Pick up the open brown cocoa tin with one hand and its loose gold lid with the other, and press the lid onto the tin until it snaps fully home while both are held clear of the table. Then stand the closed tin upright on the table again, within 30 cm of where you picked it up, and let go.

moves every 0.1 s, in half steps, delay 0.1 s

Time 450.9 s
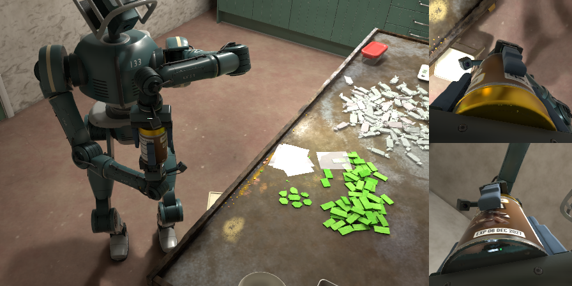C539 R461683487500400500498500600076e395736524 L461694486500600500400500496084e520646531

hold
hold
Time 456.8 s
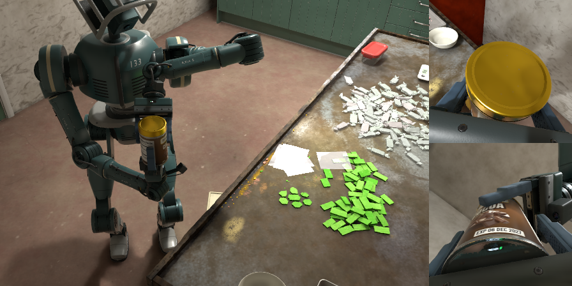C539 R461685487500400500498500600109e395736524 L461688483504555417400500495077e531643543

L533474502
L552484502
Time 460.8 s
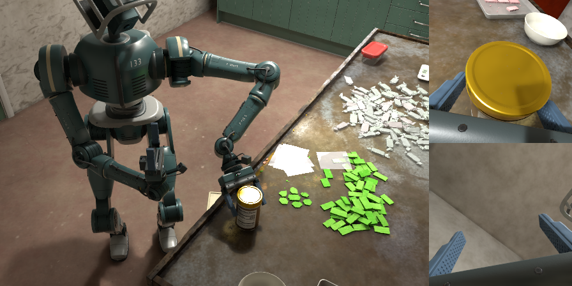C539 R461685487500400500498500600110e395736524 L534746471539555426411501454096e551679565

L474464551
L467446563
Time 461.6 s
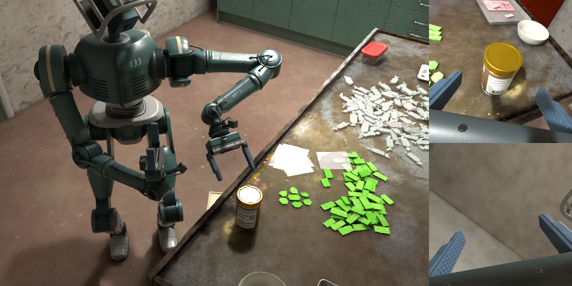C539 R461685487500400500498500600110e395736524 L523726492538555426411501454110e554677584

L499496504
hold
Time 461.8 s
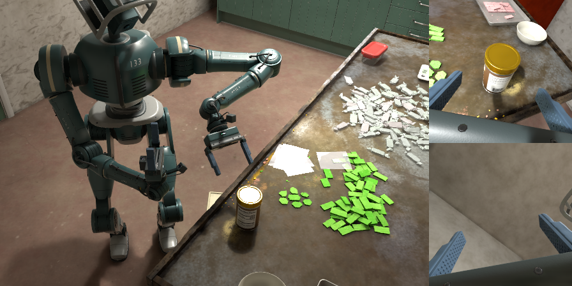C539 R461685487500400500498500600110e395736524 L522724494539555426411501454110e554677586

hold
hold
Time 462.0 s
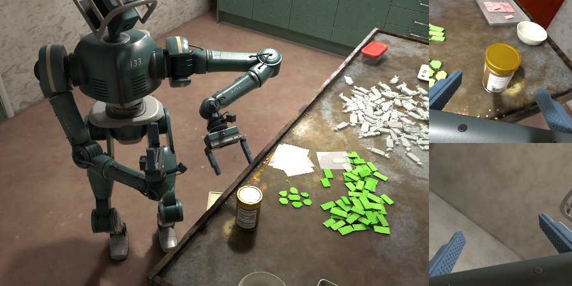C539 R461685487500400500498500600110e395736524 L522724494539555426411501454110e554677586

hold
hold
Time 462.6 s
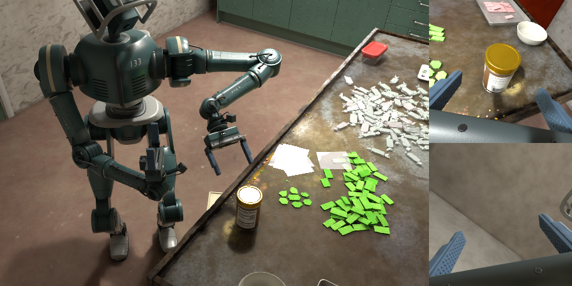C539 R461685487500400500498500600110e395736524 L522724494539555426411501454110e554677586

done
